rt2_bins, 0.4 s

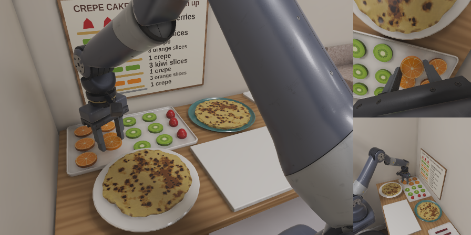R 596 72 54, 0 -1 -100, -22 98 -1, 53. Base. Camera 107 256 437, 64 -55 -53, -65 -76 -1

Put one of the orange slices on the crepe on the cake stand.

0 128 128 130 128 128 128 137 128 128 128
